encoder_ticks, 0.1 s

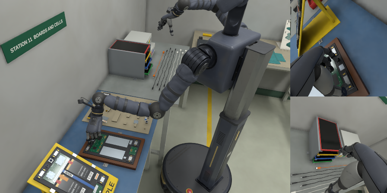R joints 109 27 -85 110 -106 93 -98, 503 -39 429, 0 0 -100, 100 0 0, 96, tips 15 -12 123, 21 106 124, 4 106 125, -13 107 122, -28 104 102. L joints 14 21 43 79 -23 -97 73, 344 644 37, 8 -12 -99, 55 -82 14, 42, tips 15 -7 119, 15 -85 119, 6 -43 74, -10 -41 66, -21 -39 60. Torso joints 738. Base. Camera -428 1020 957, 57 -55 -61, -67 -74 5
3288,2355,1085,3302,842,3103,934,96,15,-12,123,21,106,124,4,106,125,-13,107,122,-28,104,102,2211,2285,2535,2951,1782,949,2881,42,15,-7,119,15,-85,119,6,-43,74,-10,-41,66,-21,-39,60,738,0,0,2048

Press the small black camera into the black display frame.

3288,2347,1083,3294,841,3103,933,96,15,-12,123,21,106,124,4,106,125,-13,107,122,-28,104,102,2208,2289,2528,2919,1797,968,2896,43,15,-7,119,15,-86,120,6,-43,74,-10,-41,66,-21,-39,60,738,0,0,2048
